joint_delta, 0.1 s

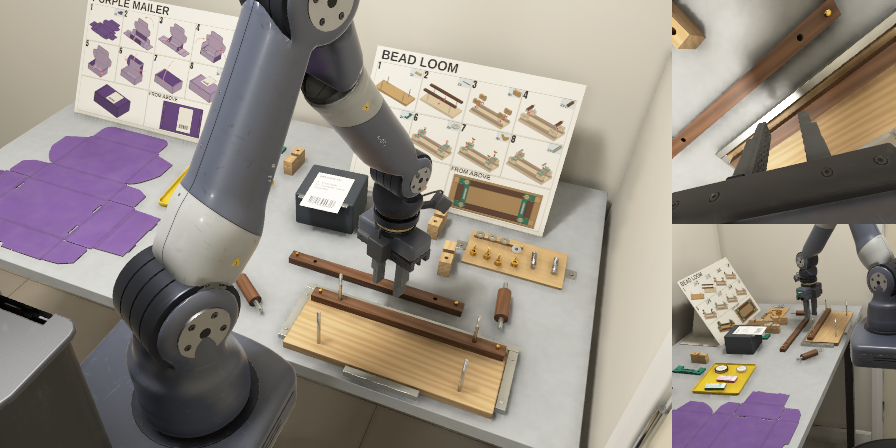R joints 27 35 108 0 37 -3, 381 -161 78, -1 0 -100, -39 -92 0, 34. Torso joints 539. Base. Camera -317 -341 789, 72 28 -64, 38 -92 2

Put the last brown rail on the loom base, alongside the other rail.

R499506483504507288500 B500500500
